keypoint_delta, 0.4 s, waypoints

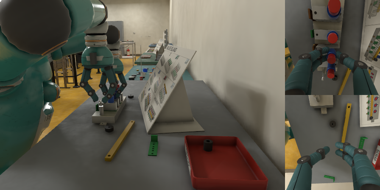R -128 178 629, 1 100 1, 100 -1 -9, 13, tips 0 -16 145, 12 15 146, -12 15 147. L -122 236 869, 0 100 0, 100 0 -9, 14, tips 0 15 145, 12 -15 146, -12 -16 146. Base. Camera 317, 0 27 96, 100 2 0

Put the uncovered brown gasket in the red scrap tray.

R481501576500501500509499499t500499500i500501500m500501500 L502454503487499502514499499t500488495i500509497m500509497 B500500500
